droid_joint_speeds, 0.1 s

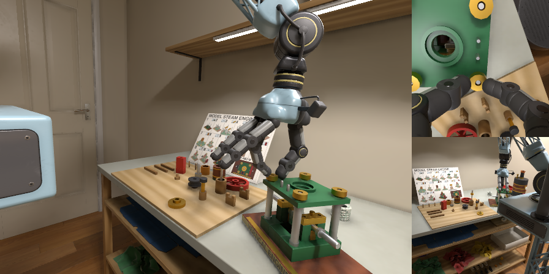R joints -22 39 -52 120 43 48 156, 557 -169 967, -7 5 -100, -82 56 9, 14, tips 0 -24 176, 30 126 156, 0 12 174, -30 126 155. Torso joints 547. Camera 132 -349 1096, 73 66 -15, 68 -74 5

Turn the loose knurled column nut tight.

[-0.08, -0.08, -0.02, 0.01, -0.17, -0.04, -0.18, 0.91, 0.000, 0.000, 0.000, 0.000, 0.000, 0.000, 0.000, 0.000, 0.000, 0.000, 0.000, 0.000, 0.000]
